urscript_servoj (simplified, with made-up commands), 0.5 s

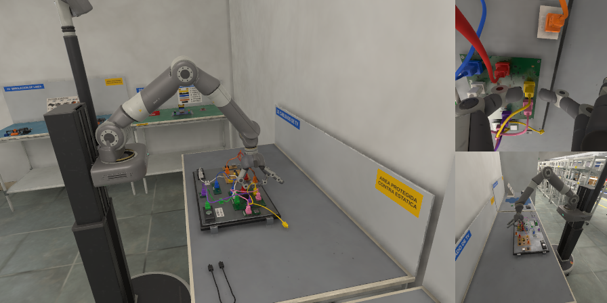R joints 9 48 11 96 -33 41 7, 651 -24 79, 5 -7 -100, 100 -2 5, 26, tips 0 -26 158, 30 125 157, 0 23 160, -30 124 157. Torso joints 882. Base. Camera 302 -1188 739, 18 92 -36, 98 -21 -6
servoj([0.1575, 0.8439, 0.1992, 1.6771, -0.5694, 0.7081, 0.1229])
rq_move(212)
set_thumb([0.000, -0.026, 0.158])
set_index([0.030, 0.125, 0.157])
set_middle([0.000, 0.023, 0.160])
set_ring([-0.030, 0.124, 0.157])
set_torso([0.882])
set_base([0.000, 0.000, 0.0000])

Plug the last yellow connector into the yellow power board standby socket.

servoj([0.2353, 0.7866, 0.2589, 1.5717, -0.4913, 0.8907, 0.0388])
set_ring([-0.030, 0.124, 0.158])
set_base([0.000, 0.000, -0.0001])
